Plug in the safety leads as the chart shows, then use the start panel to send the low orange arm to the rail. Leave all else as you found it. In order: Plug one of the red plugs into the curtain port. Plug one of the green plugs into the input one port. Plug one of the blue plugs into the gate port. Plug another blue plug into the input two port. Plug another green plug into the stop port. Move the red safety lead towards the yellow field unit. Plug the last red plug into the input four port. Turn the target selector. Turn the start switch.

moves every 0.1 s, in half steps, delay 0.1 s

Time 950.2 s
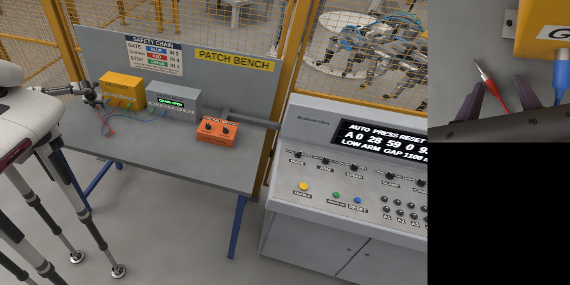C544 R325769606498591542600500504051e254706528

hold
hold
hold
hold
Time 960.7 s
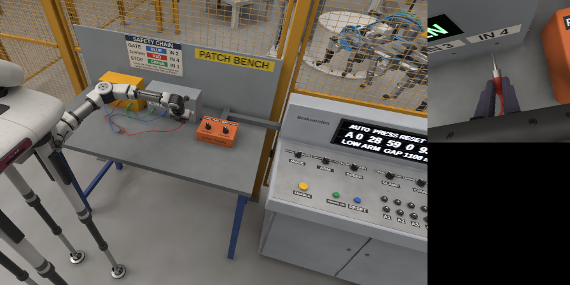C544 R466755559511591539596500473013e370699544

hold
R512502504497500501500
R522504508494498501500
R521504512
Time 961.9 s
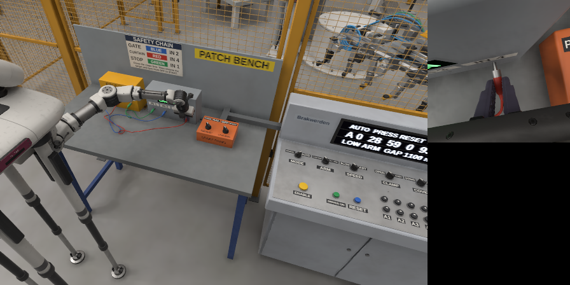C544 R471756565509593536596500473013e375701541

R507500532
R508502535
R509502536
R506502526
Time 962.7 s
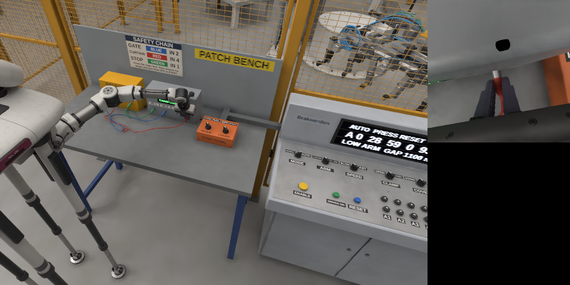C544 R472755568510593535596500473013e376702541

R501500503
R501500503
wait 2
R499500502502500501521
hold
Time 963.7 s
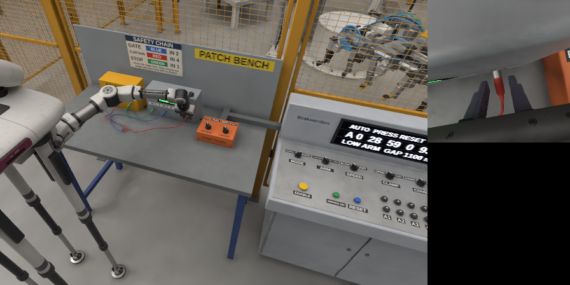C544 R472756569510592537597500474034e376701541

hold
hold
R499482494
R495464489
R476442481493490500500
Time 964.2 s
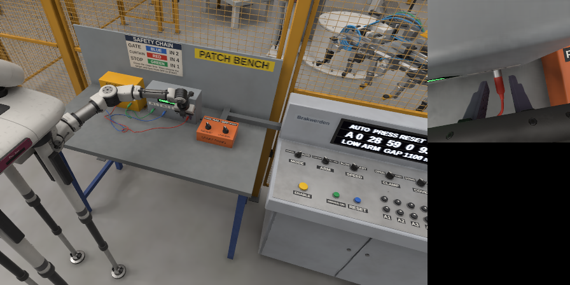C544 R471752568510592537596500474034e375700541

R454438478487476498500e469464513
R431450484480460498500e454466522
R416472488475452497500
R409486491472446498500
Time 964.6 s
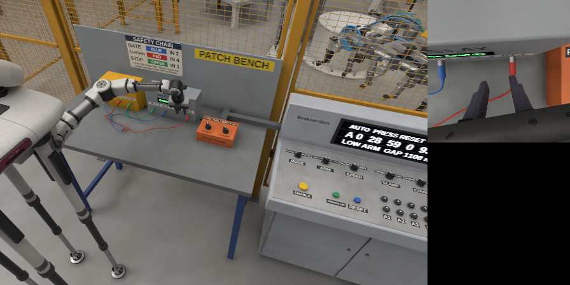C544 R459742564504596527600496497034e366694545

R409492491470446498500
R412492490470448498500e431502533
R419492491472450498500e429500529
R435492492478460500500
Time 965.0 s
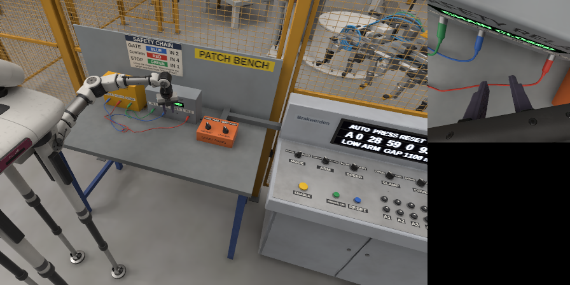C544 R442740562500600508594497533034e352694552

R453496494483470500500
R475500497490484500500
hold
hold
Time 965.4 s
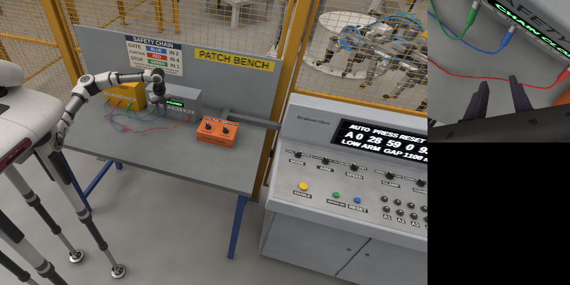C544 R435740562500600500589500546034e346695554

hold
B500499500
B500496500
B500490500
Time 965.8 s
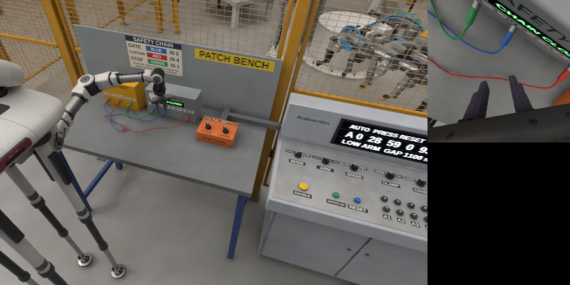C544 R436740561500600500589500546034e347695554

B499484500
B499479500
B499475500
B499470500
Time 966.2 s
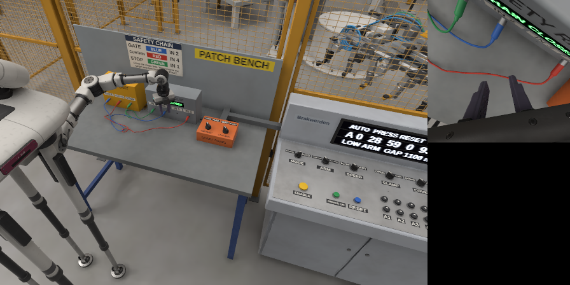C544 R443740559500600500589500546034e354695551

B499466500
B499462500
B499460500
B498458500
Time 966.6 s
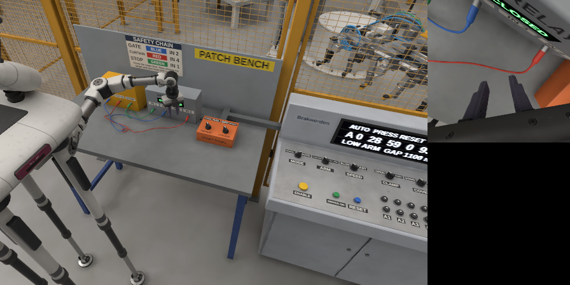C544 R457740554500600500589500546034e369695547

B498456500
B498454500
B499454500
B499454500
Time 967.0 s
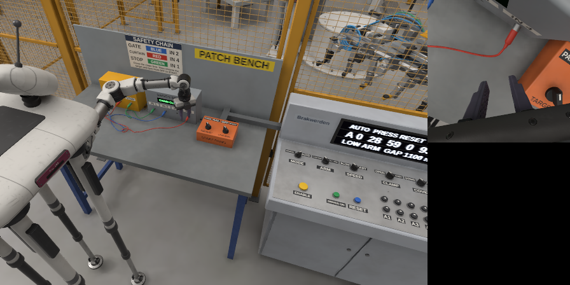C544 R475740548499600500589500546034e386695541

B499455500
B498457500
B498459500
B499462500
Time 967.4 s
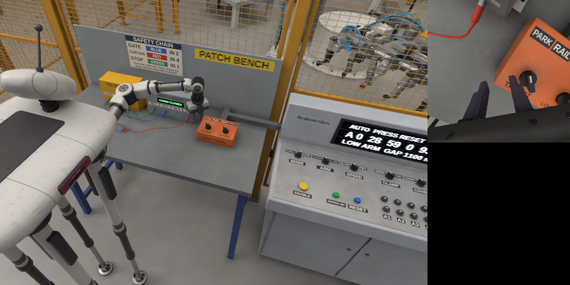C544 R492740542499600500589500546034e403695535

B499465500
B499469500
B499473500
B499478500
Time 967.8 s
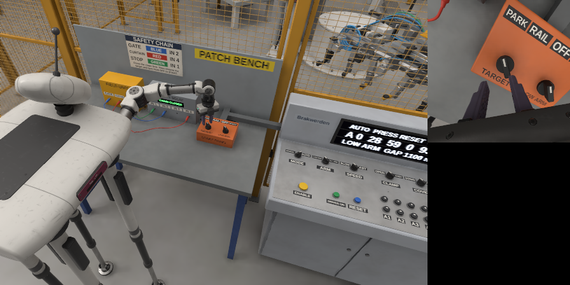C544 R504740538499600500589500546034e415695531

B499483500
B500488500
B500493500
hold
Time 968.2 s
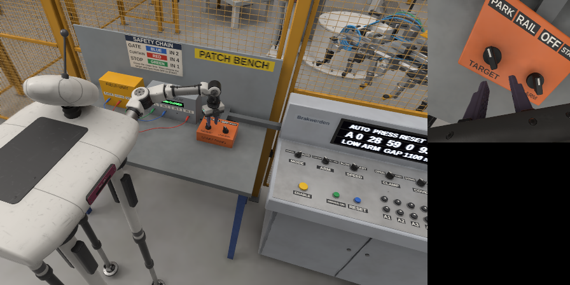C544 R509740536499600500589500546034e420695529

hold
hold
R492502512
R483508525500498500500
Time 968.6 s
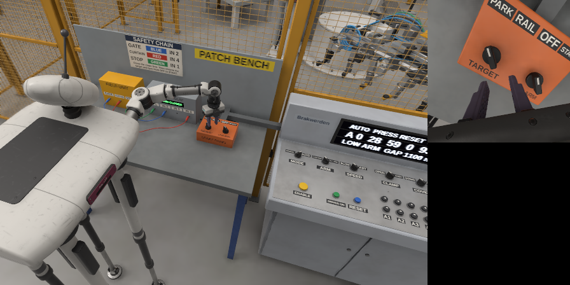C544 R509740537499600500589500546034e420695529

R473514535500496500500
R470520537
R479530527500498500500
R491536513
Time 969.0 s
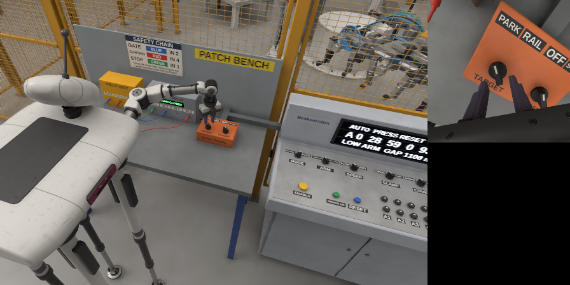C544 R503744544500600500588500548034e415698531

R499534502
R500528500
R500516500e497502501
hold
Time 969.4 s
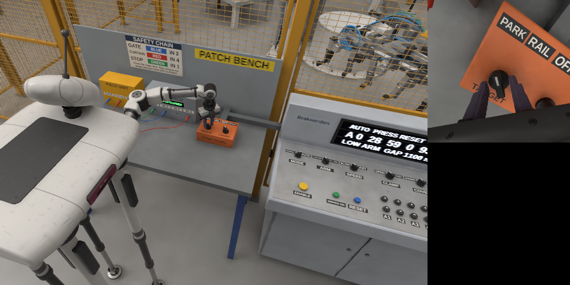C544 R503750544499600500588500548034e415701531

hold
R500500500500500500466
hold
hold
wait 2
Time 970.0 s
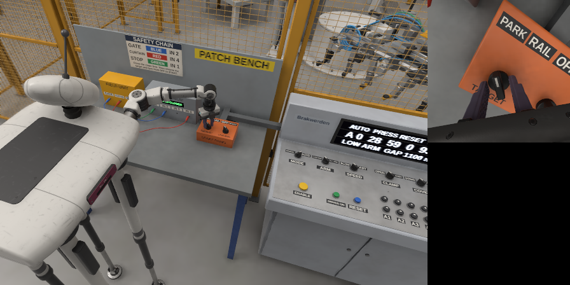C544 R503750544500600500588500548024e415700531

hold
hold
R497500501500500500500
R500500500500502500500
R500500500500516500500
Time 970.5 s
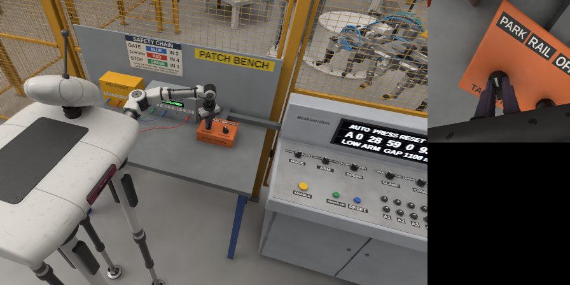C544 R503750544500600500588500548012e414700532

R500500500498536499500
R500500500498556499500
R500500500498572499500e502502501
R500500500497582501500
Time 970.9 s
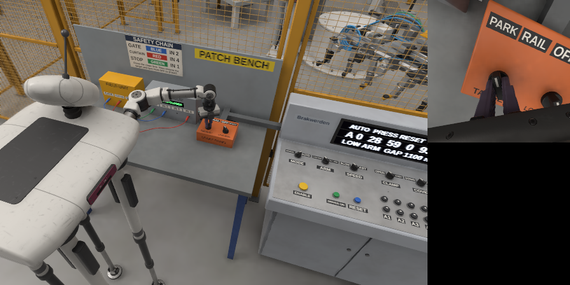C544 R503750544501600501598499521012e414701532

R502500501497588501500
R502500501499588502500
R502500501499588502500e503504499
R502500501499586502500
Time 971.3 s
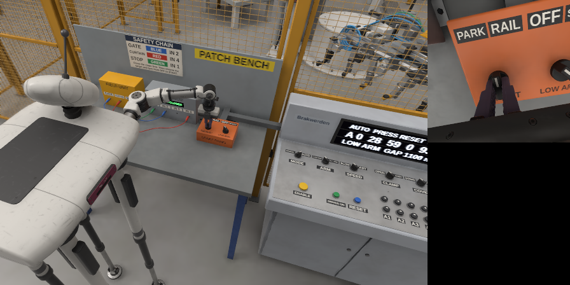C544 R503750544501600500592499462012e414703532

R502500501499582502500
R502500501499568502500
R503500499499552502500e501498498
R503500499499534502500
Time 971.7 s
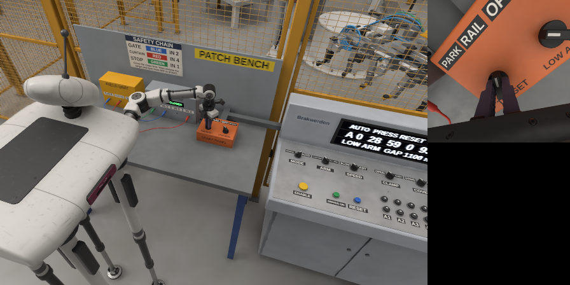C544 R503750544501600500560500420012e414704532

R503500499499522502500
R503500499500512500500
hold
hold
